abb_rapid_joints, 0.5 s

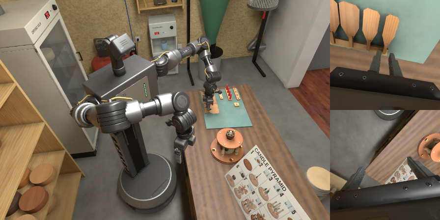R joints 124 4 -110 89 -73 34 160, 520 -44 422, 0 0 -100, -26 97 0, 110. L joints 86 90 -129 114 -50 -16 -27, 252 550 75, 0 0 -100, 70 -71 0, 21. Torso joints 836. Base. Camera 867 -446 1219, -53 47 -71, 72 69 -8
T_ROB_R: MoveAbsJ [123.8,3.6,-110.4,88.9,-72.7,34.1,159.6], vmax, fine, tool0;
T_ROB_R: g_MoveTo 110.0;
T_ROB_L: MoveAbsJ [85.7,89.5,-128.5,114.2,-49.8,-16.3,-26.5], vmax, fine, tool0;
T_ROB_L: g_MoveTo 20.7;
Set_torso [836.2];
Set_base [0.0,0.0,0.0];

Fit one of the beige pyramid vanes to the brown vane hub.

T_ROB_L: MoveAbsJ [79.0,85.6,-129.5,110.1,-41.5,-15.8,-27.8], vmax, fine, tool0;
